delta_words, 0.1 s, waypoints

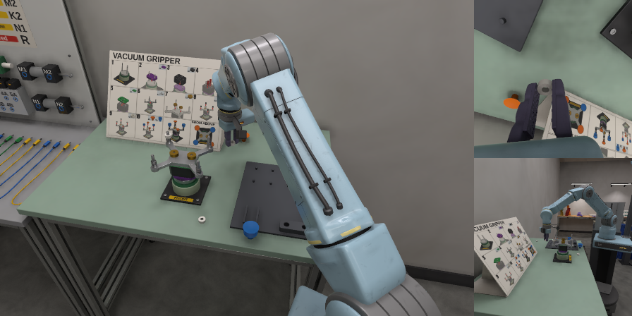R -14 555 777, 0 100 0, -83 0 -56, 17. Base. Camera 651, 1 62 78, 100 -2 0

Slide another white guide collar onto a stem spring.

R left 20 up 70 near 20 tipaway 0 close 8
